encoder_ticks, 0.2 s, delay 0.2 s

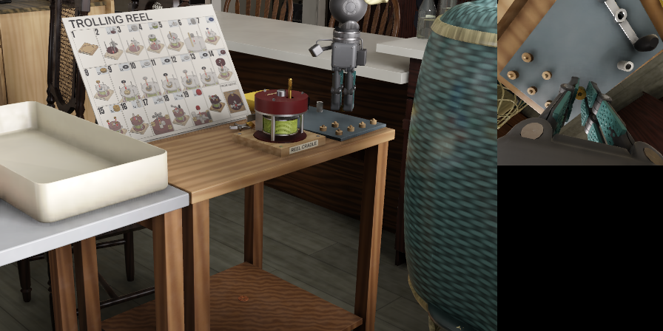R joints 158 44 16 125 -59 -57 15, 583 -328 52, 1 0 -100, 45 -89 0, 16. Torso joints 438. Camera -363 1101 473, 62 -71 -33, -75 -66 1
3843,2549,2226,3465,1376,1395,2214,16,438

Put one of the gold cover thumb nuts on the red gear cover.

3798,2566,2357,3446,1380,1315,1857,9,439
